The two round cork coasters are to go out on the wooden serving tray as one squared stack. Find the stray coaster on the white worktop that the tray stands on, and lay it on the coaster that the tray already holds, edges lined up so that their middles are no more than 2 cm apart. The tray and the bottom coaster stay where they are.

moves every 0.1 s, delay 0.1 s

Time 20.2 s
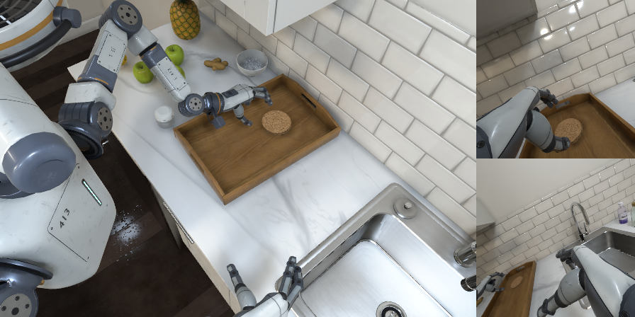C557 R514662297497541591599489508096t515488623i521606624m504606625r487607622l472604602e438683230 L515692420558581510436553445070t515496624i524411625m506411625r490460566l479461560e429623430

L486489488
L493496494
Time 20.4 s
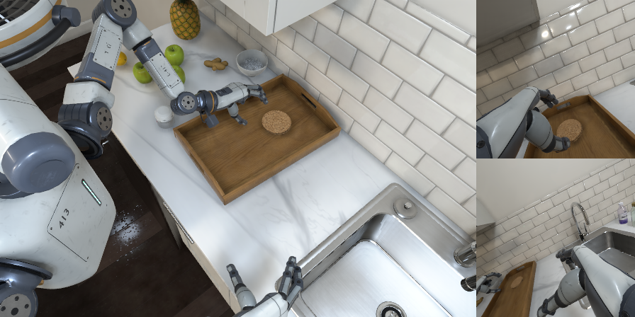C557 R514662297498541591599489508096t515488623i521606624m504606625r487607622l472604602e438683230 L512690417558581510436553445070t515496624i524411625m506411625r490460566l479461560e428619429

L498499498
hold
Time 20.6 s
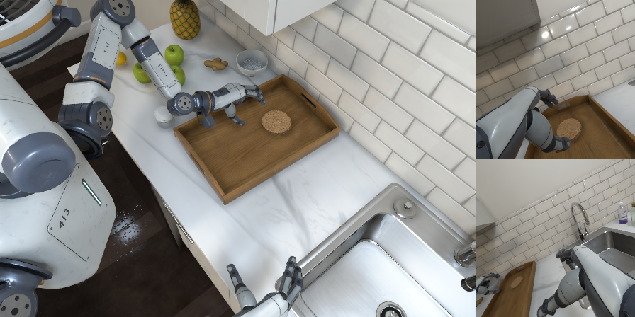C557 R514662297498542591599489508096t515488623i521606624m504606625r487607622l472604602e438683230 L511690417558581510436553445070t515496624i524411625m506411625r490460566l479461560e428619429

hold
hold
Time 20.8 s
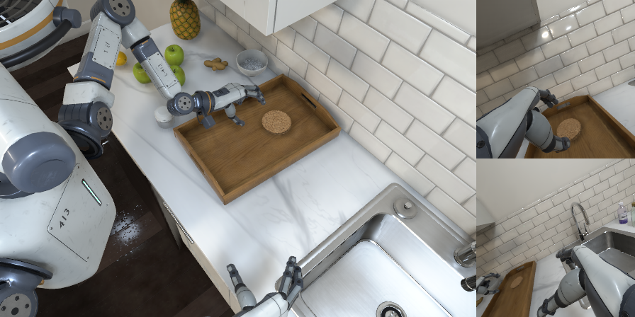C557 R514663297498542591599489508096t515488623i521606624m504606625r487607622l472604602e438683230 L511690417558581510436553445070t515496624i524411625m506411625r490460566l479461560e428619429

hold
hold
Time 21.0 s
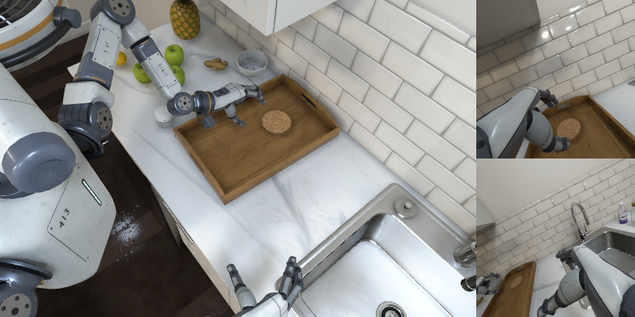C557 R514662297498542591599489508096t515488623i521606624m504606625r487607622l472604602e438683230 L511689417558581510436553445070t515496624i524411625m506411625r490460566l479461560e428619429

hold
hold
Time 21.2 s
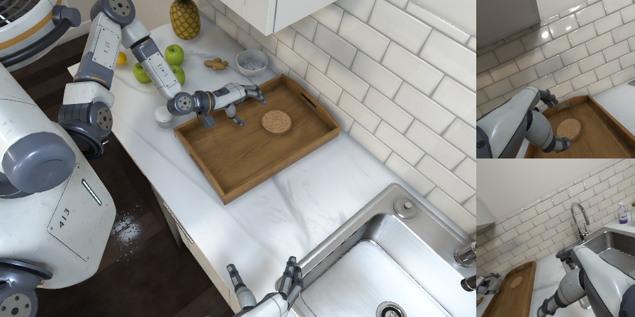C557 R514663297498542591599489508096t515488623i521606624m504606625r487607622l472604602e438683230 L511690417558581510436553445070t515496624i524411625m506411625r490460566l479461560e428619429

done
